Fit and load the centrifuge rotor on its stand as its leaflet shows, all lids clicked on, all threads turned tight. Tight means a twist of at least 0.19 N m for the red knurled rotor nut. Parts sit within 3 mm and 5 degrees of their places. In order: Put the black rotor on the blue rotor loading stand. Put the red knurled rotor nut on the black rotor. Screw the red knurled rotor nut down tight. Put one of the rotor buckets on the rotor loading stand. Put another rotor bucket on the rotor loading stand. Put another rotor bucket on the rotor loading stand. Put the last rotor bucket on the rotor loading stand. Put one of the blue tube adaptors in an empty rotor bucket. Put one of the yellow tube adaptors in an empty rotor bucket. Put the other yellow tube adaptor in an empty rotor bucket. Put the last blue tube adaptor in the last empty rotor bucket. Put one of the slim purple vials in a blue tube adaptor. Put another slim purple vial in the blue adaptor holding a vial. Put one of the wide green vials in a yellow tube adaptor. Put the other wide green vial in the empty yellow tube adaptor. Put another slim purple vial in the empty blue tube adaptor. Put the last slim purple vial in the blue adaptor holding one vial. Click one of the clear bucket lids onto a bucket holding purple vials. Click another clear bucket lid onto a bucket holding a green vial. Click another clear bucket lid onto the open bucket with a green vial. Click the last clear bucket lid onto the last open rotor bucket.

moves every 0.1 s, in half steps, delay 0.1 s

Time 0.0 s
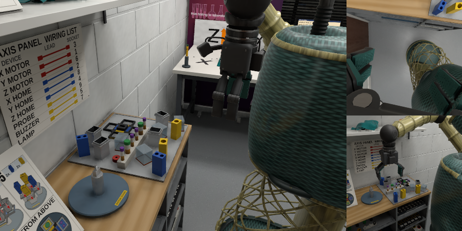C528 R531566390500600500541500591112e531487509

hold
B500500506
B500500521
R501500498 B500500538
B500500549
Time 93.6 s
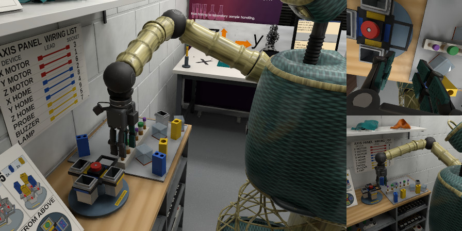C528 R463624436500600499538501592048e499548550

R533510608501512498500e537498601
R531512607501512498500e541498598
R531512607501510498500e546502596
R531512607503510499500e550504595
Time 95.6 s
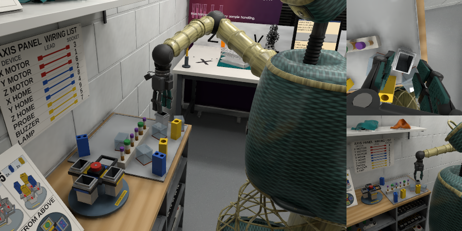C528 R489633523500600499565500576048e554558623

R500514500
R500526500
R500530500
R501526498
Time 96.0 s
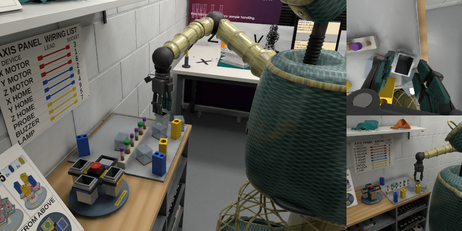C528 R489638523500600499565500576048e553559623

R501514498
hold
hold
R500500500502500501481
hold
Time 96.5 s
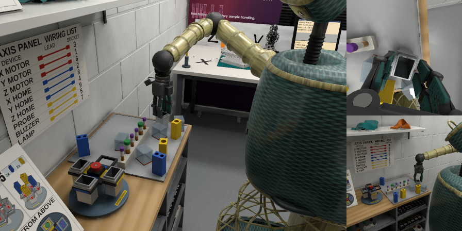C528 R489639523500600499565500576048e552559623

hold
hold
hold
hold
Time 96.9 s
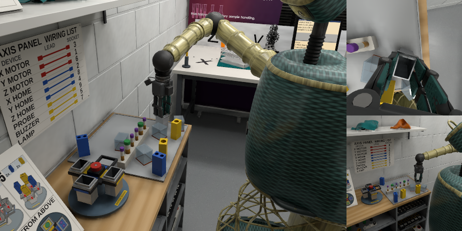C528 R489639523500600500565500576036e552559623

R500486500500500500490e504500501
R500466500e506492500
R501444498e510480497
R498430495e509470493
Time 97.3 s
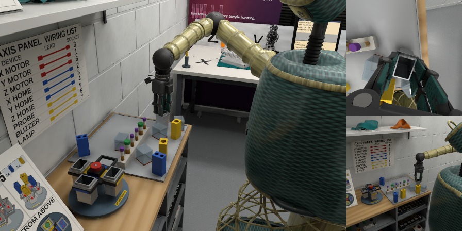C528 R489635523500600500565500576036e554557623

R493428485501498498500e499468487
R488436470501496498500e483466477
R475452442500492500500e456466458
R463466416500490500500e431466438
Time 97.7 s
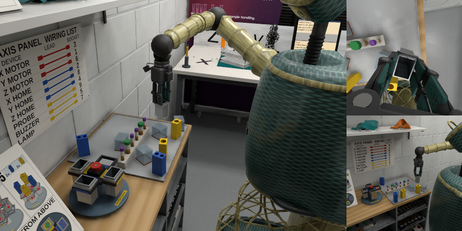C528 R487621520500600500564500577036e553552620

R456478401500488500500e417470425
R455484396500488500500e416476420
R454486398499488502500e421482420
R454486398499488502500e426486417
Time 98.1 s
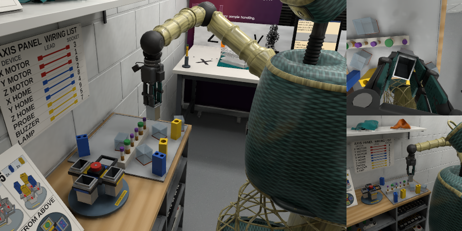C528 R477615497501600500556499583036e532544600

R454490398499486502500e431488415
R454492398497486501500e434492412
R454490398497488501500e437496411
R454492398499488502500e440498408
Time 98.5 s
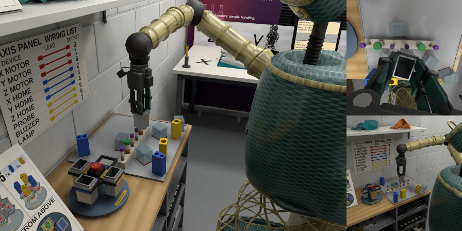C528 R468613478501600500549500587036e520543586

R454496398499488502500e443502405
R453498397499488502500e448504404
R453498397499488502500e452508404
R454498398499486502500e457510401
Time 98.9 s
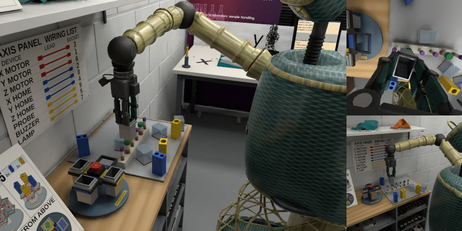C528 R458612456501600500541499591036e508543565

R456500401499486502500e461514403
R457500408499488502500e468512407
R467504433499492502500e478512432
R481508459
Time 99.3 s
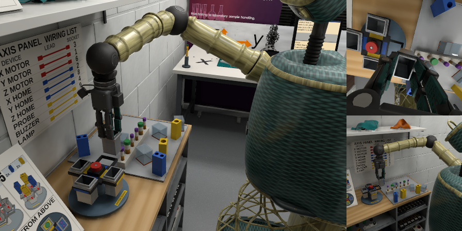C528 R448612432501600500531499595036e498546539

R491506484497498501500
hold
hold
hold
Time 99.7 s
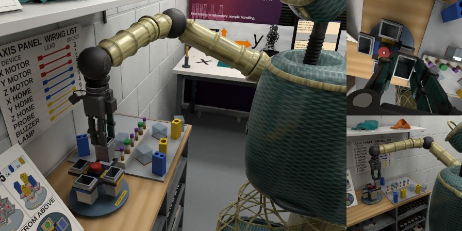C528 R446613429501600499530500595036e497547537

R502506501
R500512500
R500514500
R500514500
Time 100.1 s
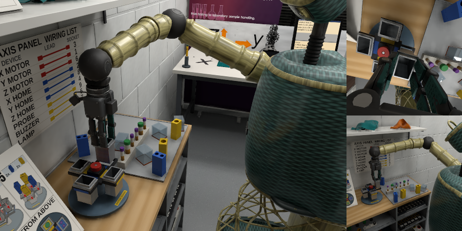C528 R446615429501600499530500595036e497547537

R500520500
R500526500e493516502
R500532500e492520504
R500534500e493518502
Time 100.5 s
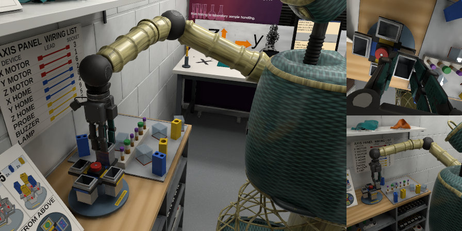C528 R446619429501600499530500595036e496549538

R502540501e493520502
R500546500e493520502
R500536500e494516500
R502520501e496512500
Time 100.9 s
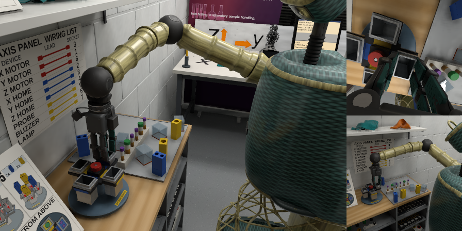C528 R446630429501600499530500595036e494554538

Re499504502
hold
hold
R500500500500500500500
hold
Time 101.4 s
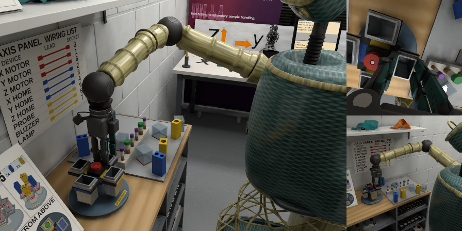C528 R446631429500600499530501595036e494555538

hold
hold
R500500500500500500510
R500500500500500500506
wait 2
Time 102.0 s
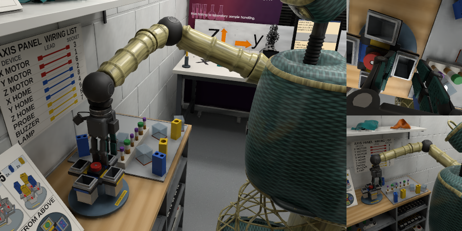C528 R446631429500600499530501595043e494555538

hold
hold
R500488500
R501474498
R501458498e505482498
